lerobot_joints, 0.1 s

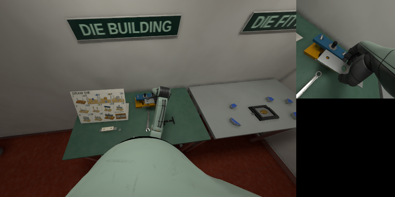R joints 19 16 113 12 -94 -16, 614 -120 162, -1 -1 -100, 100 3 -1, 42, tips 20 26 148, 30 87 150, 8 87 150, -14 51 68. Torso joints 723. Base. Head -6 52. Camera 105 -8 846, 61 -6 -79, -10 -99 0
{"j1.pos": 18.9, "j2.pos": 15.9, "j3.pos": 113.3, "j4.pos": 11.8, "j5.pos": -94.2, "j6.pos": -15.9, "grip.pos": 36, "thumb_x.pos": 19.7, "thumb_y.pos": 26.0, "thumb_z.pos": 148.4, "index_x.pos": 30.4, "index_y.pos": 86.9, "index_z.pos": 149.8, "middle_x.pos": 7.9, "middle_y.pos": 86.9, "middle_z.pos": 149.6, "ring_x.pos": -13.5, "ring_y.pos": 51.3, "ring_z.pos": 67.7, "t1.pos": 722.7, "forward.pos": 0.0, "left.pos": 0.0, "turn_left.pos": 0.0, "pan.pos": -5.8, "tilt.pos": 52.1}

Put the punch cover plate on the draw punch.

{"j1.pos": 13.6, "j2.pos": 20.3, "j3.pos": 109.4, "j4.pos": 9.1, "j5.pos": -94.0, "j6.pos": -12.2, "grip.pos": 23, "thumb_x.pos": 22.6, "thumb_y.pos": 56.7, "thumb_z.pos": 139.4, "index_x.pos": 28.8, "index_y.pos": 70.3, "index_z.pos": 145.9, "middle_x.pos": 7.4, "middle_y.pos": 71.5, "middle_z.pos": 144.6, "ring_x.pos": -13.5, "ring_y.pos": 50.5, "ring_z.pos": 68.1, "t1.pos": 722.9, "forward.pos": 0.0, "left.pos": 0.0, "turn_left.pos": 0.0, "pan.pos": -5.8, "tilt.pos": 52.1}
